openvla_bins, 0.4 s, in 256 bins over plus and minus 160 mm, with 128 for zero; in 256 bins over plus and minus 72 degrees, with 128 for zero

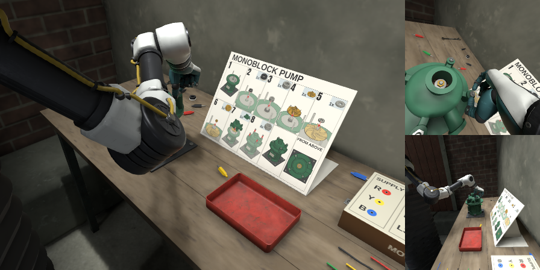R -70 -118 881, -8 82 57, 25 -53 81, 9, tips 18 30 106, 18 64 108, 7 44 66, -10 40 58, -22 41 52. Base. Camera 592, -1 -82 -57

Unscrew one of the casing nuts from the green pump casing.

127 128 127 122 194 173 6 128 130 128 128 124 128 127 127 133 128 128 132 128 127 132 128 128 128
